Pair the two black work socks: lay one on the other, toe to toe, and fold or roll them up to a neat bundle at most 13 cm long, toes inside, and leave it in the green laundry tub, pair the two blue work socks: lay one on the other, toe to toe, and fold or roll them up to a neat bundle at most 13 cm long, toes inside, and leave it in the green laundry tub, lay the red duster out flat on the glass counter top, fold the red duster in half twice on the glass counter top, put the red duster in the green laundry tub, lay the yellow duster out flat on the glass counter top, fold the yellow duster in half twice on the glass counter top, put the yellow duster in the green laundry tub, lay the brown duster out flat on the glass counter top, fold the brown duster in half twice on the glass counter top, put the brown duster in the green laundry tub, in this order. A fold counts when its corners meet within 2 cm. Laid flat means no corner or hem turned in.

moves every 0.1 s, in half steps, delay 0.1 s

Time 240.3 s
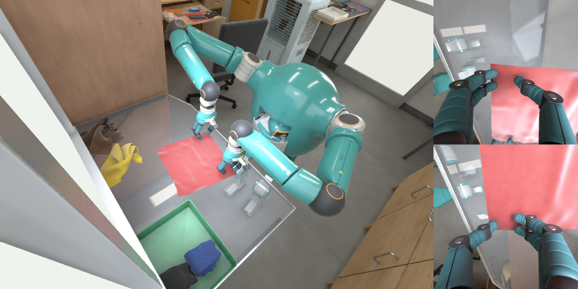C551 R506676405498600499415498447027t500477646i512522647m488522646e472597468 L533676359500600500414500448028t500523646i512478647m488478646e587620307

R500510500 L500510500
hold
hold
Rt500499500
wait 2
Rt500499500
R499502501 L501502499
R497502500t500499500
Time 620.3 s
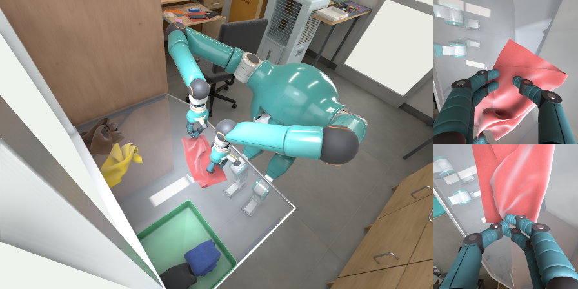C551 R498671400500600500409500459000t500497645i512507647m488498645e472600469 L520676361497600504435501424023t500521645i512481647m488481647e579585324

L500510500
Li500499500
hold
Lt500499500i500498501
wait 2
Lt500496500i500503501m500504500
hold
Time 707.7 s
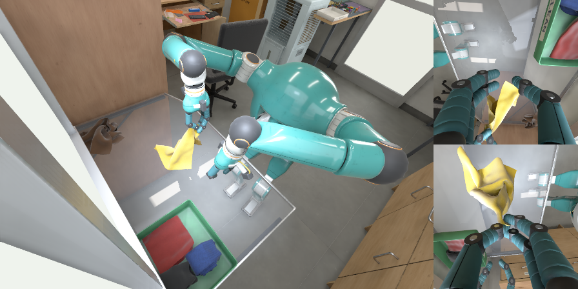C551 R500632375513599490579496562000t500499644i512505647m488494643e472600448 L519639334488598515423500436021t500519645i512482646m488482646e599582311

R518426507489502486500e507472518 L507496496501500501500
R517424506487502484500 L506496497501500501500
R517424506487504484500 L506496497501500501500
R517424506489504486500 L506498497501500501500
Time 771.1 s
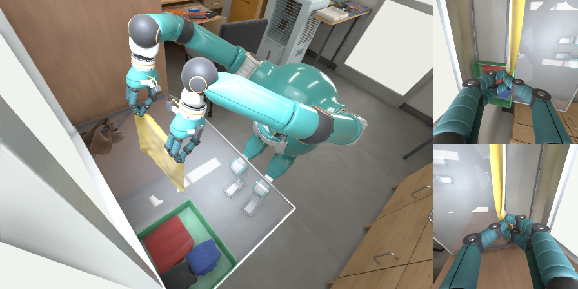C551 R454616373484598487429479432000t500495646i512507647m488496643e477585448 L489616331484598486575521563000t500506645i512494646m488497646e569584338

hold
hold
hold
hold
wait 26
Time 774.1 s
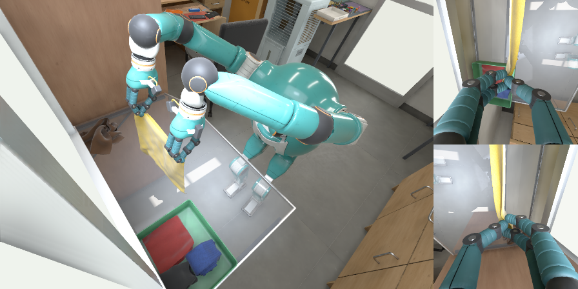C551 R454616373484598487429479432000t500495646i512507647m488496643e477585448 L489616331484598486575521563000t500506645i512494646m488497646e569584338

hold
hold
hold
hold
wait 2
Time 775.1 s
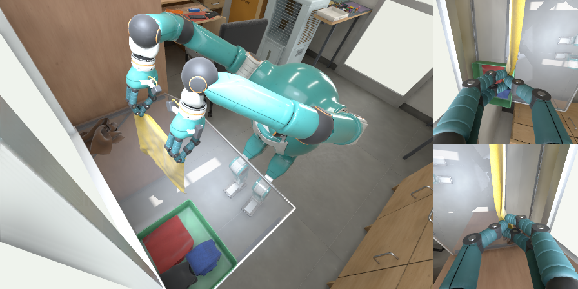C551 R454616373484598487429479432000t500495646i512507647m488496643e477585448 L489616331484598486575521563000t500506645i512494646m488497646e569584338

hold
hold
R518520513500502500500 L517520514
R537540528e492508548 L537540528
R551552539500502500500e492510562 L554550537e551500435
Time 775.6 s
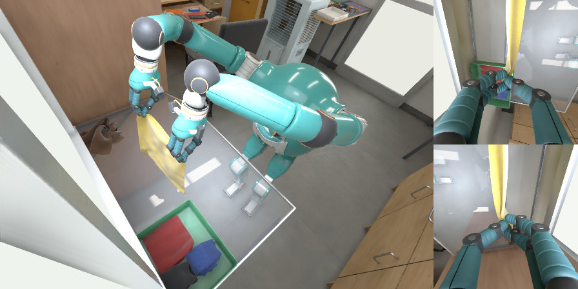C551 R456619375484598487429479433000t500495646i512507647m488496643e477586450 L491619333484598486575521563000t500506645i512494646m488497646e570584335

R558552546 L561552544e549498445
R561556549500500497500 L562558548503500497500
R560556548501500496500 L561558549504500496500
R557560545503500494500 L558560546504500496500
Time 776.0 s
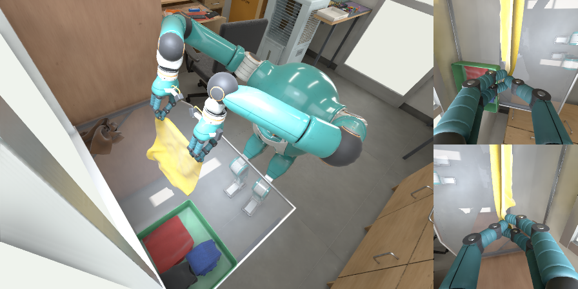C551 R470632386484598487428480433000t500495646i512506647m488496643e475589466 L505632344485598487575520563000t500506645i512494646m488497646e582585321

R555562544504500493500 L557562542504500496500
R552564544506500491500 L555564541507500493500
R552564544507500490500 L554564542507500490500
R552564541507500490500 L552564541508500489500
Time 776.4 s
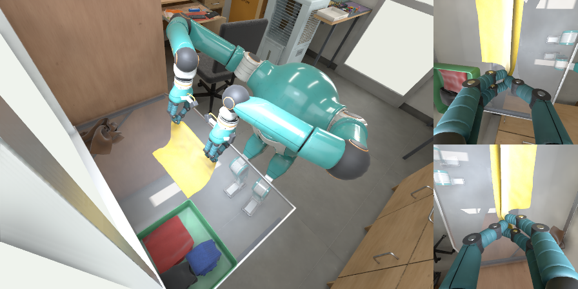C551 R481644394488599490428485433000t500495646i512507647m488496643e475592472 L516644352488599490575516564000t500506645i512494646m488497646e585588317

R551566539508500491500e500510517 L551566539508502489500e503522486
R545562537510500490500e500508511 L547562535510500490500e500522489
R543558534510500487500 L544558532511500489500e499526490
R538556532511500486500 L541556530511500486500
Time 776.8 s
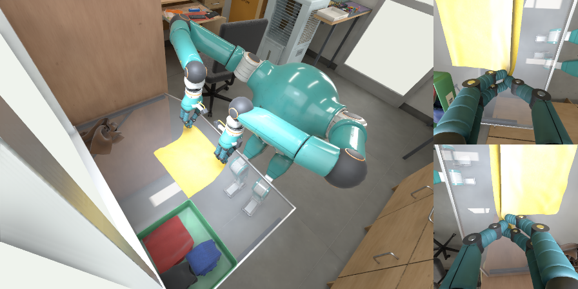C551 R491658402495600497427494432000t500495646i512506647m488496643e474595476 L527658361495600496576506564000t500506645i512494646m488497646e586593314

R535550530511500486500 L537550528511500486500
R533544527510500487500 L533544527508500489500
R530540524507500490500 L530540524507500490500
R527534521507500490500 L527534521508500491500
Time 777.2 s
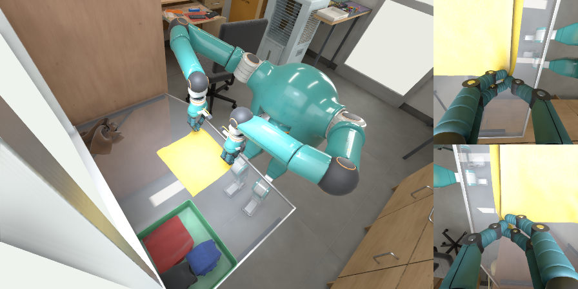C551 R499668409504600504427506432000t500495646i512506647m488496643e473599476 L534668367504600503576494564000t500506645i512494646m488497646e585600312

R524530518507500490500 L524530518508500491500
R514518511 L516518510
hold
hold
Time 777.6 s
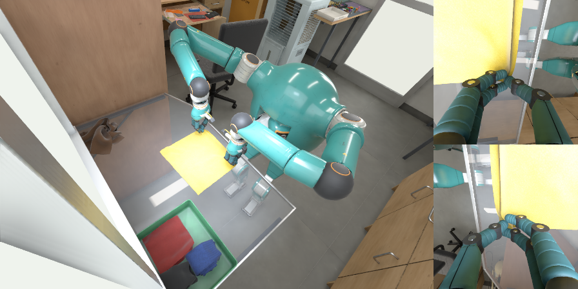C551 R503674412509599508427512432000t500495646i512506647m488496643e473601476 L539674370509599508576488564000t500506645i512494646m488497646e584604311

R500500500
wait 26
R504508504 L504508504
R510514507 L510514507
R509510506 L509512506
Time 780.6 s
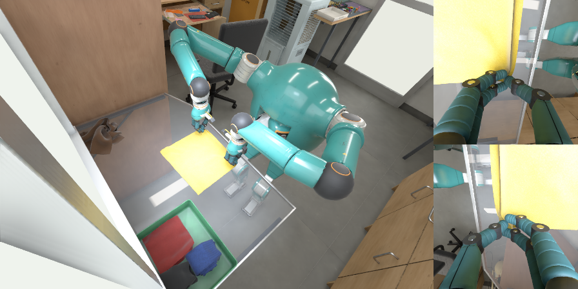C551 R504674412509599508427512432000t500495646i512506647m488496643e473601476 L539674370509599508576488564000t500506645i512494646m488497646e584604311

R503504503
hold
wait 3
Rt500519489i500484492m500495497 Lt500482490i500515493m500512494
Rt500504496i500497497m500508501 Lt500496496i500502497m500499498
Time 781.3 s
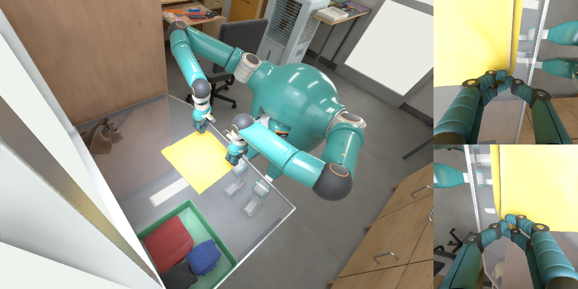C551 R505676413509599508427512432000t500495646i512506647m488496643e472602476 L540676371509599508576488564000t500506645i512494646m488497646e584605311

Rt500488499i500510499m500520503 Lt500511500i500489500m500486501
Rt500483500i500514500m500518503 Lt500516501i500485500m500483501
Rt500482501i500514501m500517504 Lt500516501i500485501m500484501
Rt500491501i500508501m500510502 Lt500508501i500492501m500492501
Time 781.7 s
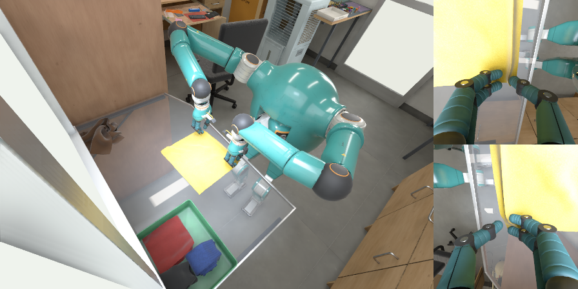C551 R505676413509599508427512433014t500483645i512516646m488513645e472602476 L540676371509599508576488564017t500518645i512484646m488484646e584605311

Ri500502500 Lt500502500m500497500
hold
hold
R500490500t500501500m500501500 L500490500i500501500
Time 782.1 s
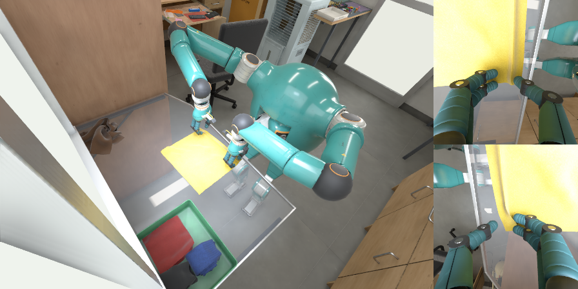C551 R505676413509599508427512433026t500478646i512521647m488520647e473602476 L540676371509599508576488564026t500522645i512479647m488479646e584605311

R500480500499500501500 L500480500
R497474497 L497474497499500501500
R491472492499500501500 L491472494e503478506
R482470482499500504500 L483470489497498503500
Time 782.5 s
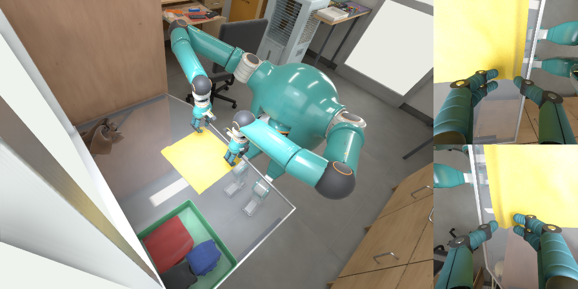C551 R504671413509599507427511432025t500478645i512521647m488520647e473601477 L540671371508599507576489564026t500522645i512479647m488479646e584603311

R472470475499500504500 L474470483497496503500
R465474468497500503500 L467474476497496503500
R459478462497500503500e499490482 L462478470496496504500
R457488458496500504500 L457488469
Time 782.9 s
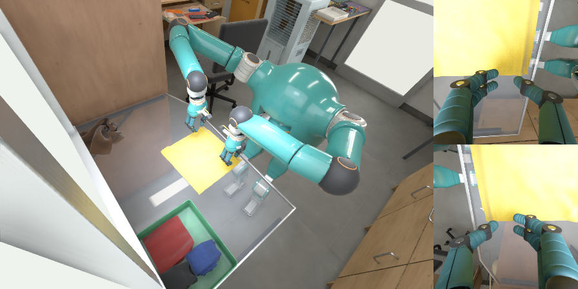C551 R498665407506600505427508432025t500478645i512521647m488521647e473599475 L534665366506600505575492566026t500522645i512480647m488479646e585599312

R455496458 L455496466497498503500
R455506458499500504500 L453506465496498504500
R456510459497500506500 L456510468496498504500
R473506476 L474508480
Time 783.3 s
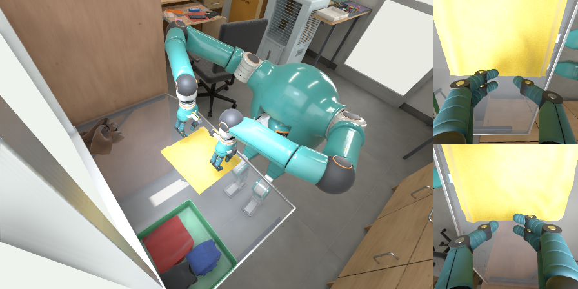C551 R488665397503600503427505432025t500478645i512521647m488521647e472599469 L524665359504600503574495568026t500522645i512480647m488479646e583600313

R490502493 L490502493
hold
hold
R506514503 L506514503500498500500
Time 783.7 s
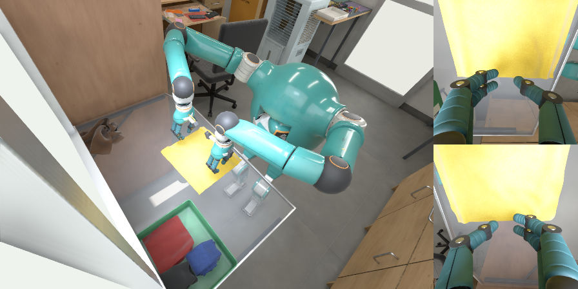C551 R486665395502600503427503432025t500478645i512521647m488521647e472599467 L522665357503600502574496568026t500522645i512480647m488479646e582601314

R509530506 L510530504
R509536508500498500500 L511536506500498500500e503510494
R509534508 L511532506
R504520504 L507520504
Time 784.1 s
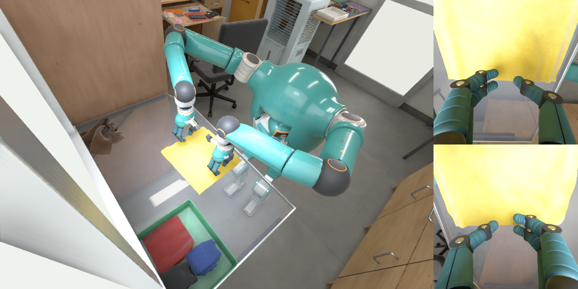C551 R487671397502600503427504432025t500478645i512521647m488521647e471601467 L524671358503600502573496569026t500522645i512480647m488479646e582603313

L503508503
hold
hold
R501514501e500500497 L500514500
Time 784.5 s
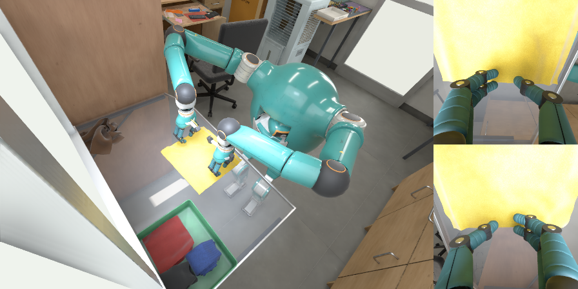C551 R487673397502600503427503432025t500478645i512521647m488521647e471602467 L524673359503600502573496569026t500522645i512480647m488479646e582604313

R501526501e499504496 L500526500
R500522500e499502499 L501522499
R500512500 L500512500
R500508500 L500508500
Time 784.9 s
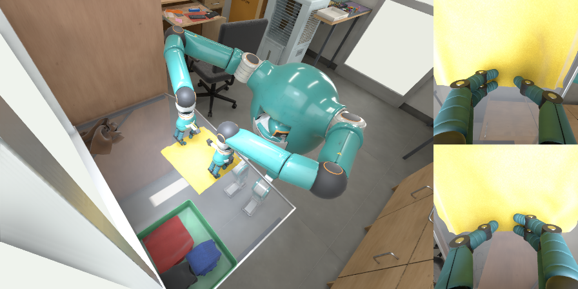C551 R488677397502600503427503432025t500478645i512521646m488520647e471602466 L524677358503600502573496569026t500522645i512480647m488479646e581606313

R500508500 L500506500
L500506500
Li500499500
Ri500501501m500502501 Lm500500501
hold
Rt500504500i500497501m500497501 Lt500496500i500503501m500503501
Rt500505500i500496501m500496501 Lm500504500
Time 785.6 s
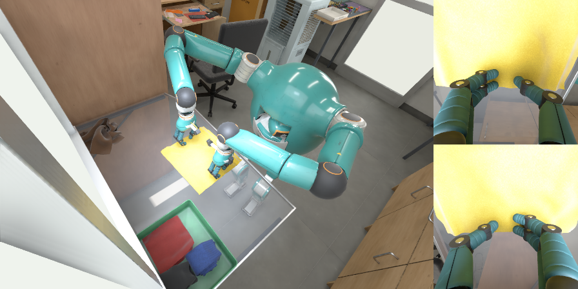C551 R487677397502600502427503432023t500479645i512519646m488519646e471603466 L524678358503600502573497569024t500521645i512480646m488481646e581606313

Rt500505500i500496500m500496500 Lt500496500i500504500m500504500
Rt500505500i500495500m500496500 Lt500496500i500505500m500504500
Rt500505500i500496500m500496500 Lt500496500i500504500m500504500
Rt500505500i500496501m500496501 Lt500496500i500504500
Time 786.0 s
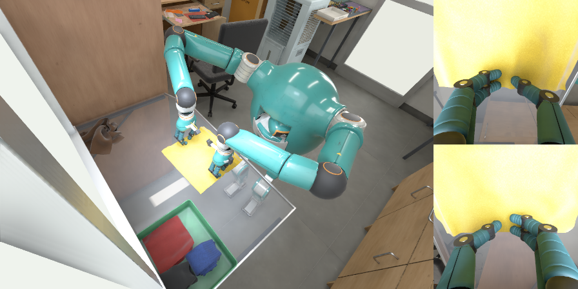C551 R487677397502600502427503432011t500485645i512514646m488514646e471603466 L524678358503600502573497569014t500517645i512486646m488486646e581606313

Rt500505500i500497501m500497501 Lt500496500i500504501m500503501
Rt500505500i500496501m500497501 Lt500496500m500503501
Rt500505500i500496500m500496500 Lt500496500i500504501m500503501
Rt500506500i500495500m500495500 Lt500495500i500505500m500504500
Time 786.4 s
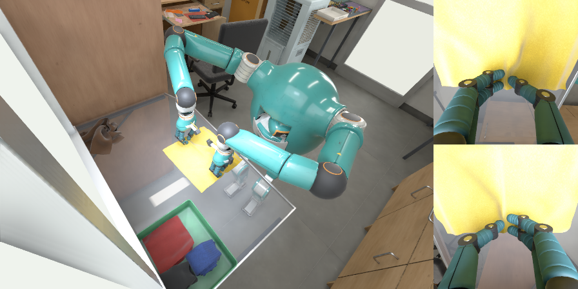C551 R488677397502600502427503432003t500490646i512509647m488510647e471603466 L524678359503600502573497569005t500512645i512491646m488490646e581606313

Rt500502500i500495500m500495500 Li500505500m500504500
Ri500495500m500495500 Lt500495500i500505500m500504500
Ri500494500m500495500 Lt500495500i500505500m500504500
Ri500494500m500494500 Lt500500499i500506500m500505500
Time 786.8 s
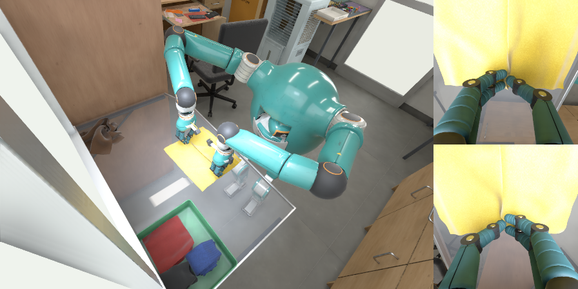C551 R488677397502600502427503432000t500492646i512505647m488505647e471603466 L524678359503600502573497569000t500509646i512494647m488493647e581606313

Rt500511496i500493497m500494497 Lt500500499i500502499m500506499
Rt500520490i500487493m500487493 Lt500497499i500503499m500505499
Rt500527485i500482489m500483490 Lt500487495i500508496m500507496
Rm500486492 Lt500479490i500515493m500513493
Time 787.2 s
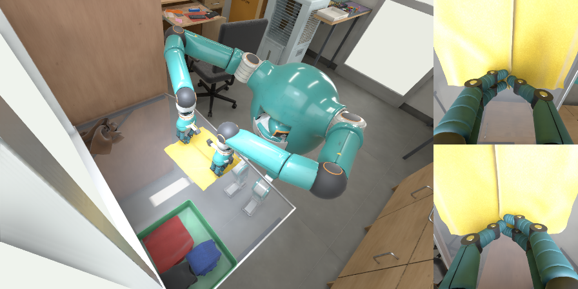C551 R488677397502600502427503431000t500493646i512504647m488498645e471603466 L524678359503600502573497569000t500511646i512496647m488495647e581606313

Lt500474485i500520489m500518490
hold
Lt500475486
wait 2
R499502501 L501500499
R499494501 L501494499
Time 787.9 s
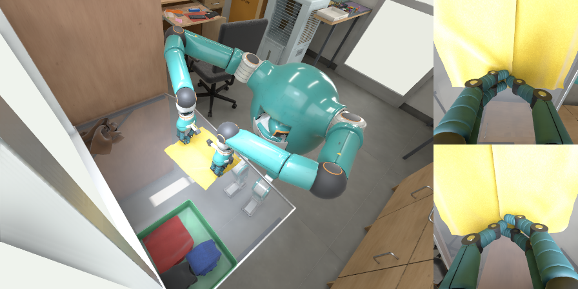C551 R488677397502600502427503431000t500494646i512505647m488497644e471603466 L524678359503600502573496569000t500509646i512497646m488496646e581606313

R500488503 L501486499
R501482501 L503480500
R503476503501500499500 L503476503
R500472503 L503472503501500499500
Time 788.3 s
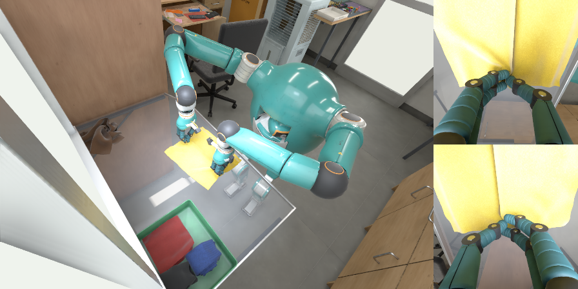C551 R488675397502600502427503431000t500494646i512505647m488497644e471602467 L525675359503600502573496569000t500509646i512498646m488496646e582605312

R501468501 L504468501
R503468503501500499500 L504468501501500499500
R503478503 L501480501
L500492500
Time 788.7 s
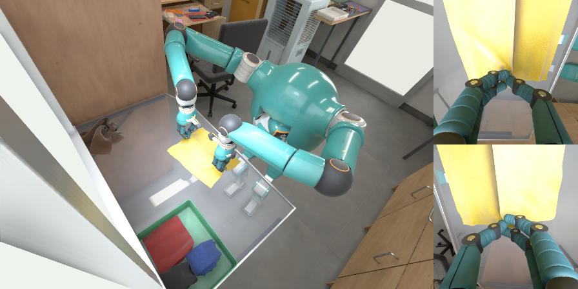C551 R489668398504600503427505432000t500494646i512505647m488497644e472599468 L525668359504600503572495569000t500509646i512498646m488496646e583602313

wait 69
Lm500517491
hold
hold
hold
hold
hold
hold
hold
hold
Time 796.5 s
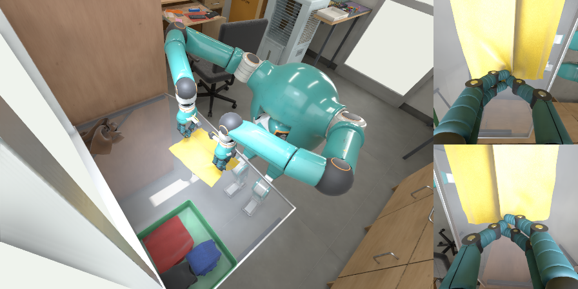C551 R489667398504600504427505432000t500494646i512505647m488497644e472599468 L525667359504600503572495569000t500509646i512498646m488496646e583602313

hold
hold
hold
hold
hold
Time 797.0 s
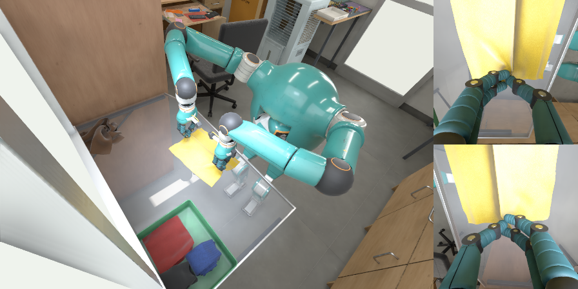C551 R489667398504600504427505432000t500494646i512505647m488497644e472600468 L525667359504600503572495569000t500509646i512498646m488496646e583602313

hold
hold
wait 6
R500514500 L500514500
R499528501499500501500 L500528500499500501500
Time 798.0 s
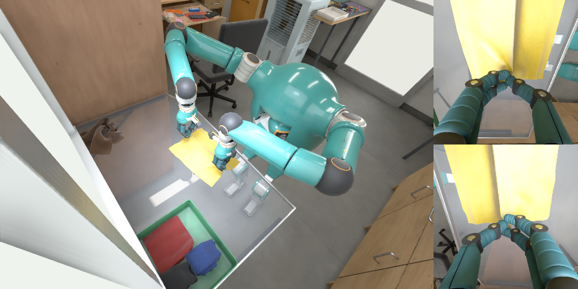C551 R489668398504600503427505432000t500494646i512505647m488497644e472600468 L525668359504600503572495569000t500509646i512498646m488496646e583602313

R499536501 L500536500i500517491
R497532500499500501500 L500532500499500501500
R499518499 L501520499
R500506500
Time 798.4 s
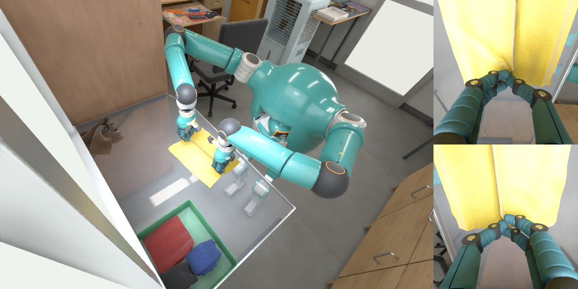C551 R488674398503600503427504431000t500494646i512505647m488497644e471602467 L525675359503600503572496569000t500509646i512499646m488496646e582605312

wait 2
L500500500
hold
Lt500479488i500514492m500514492
Lt500492494i500500497m500501497
Lt500508499i500485500m500487500
Lt500515500i500482501m500483501
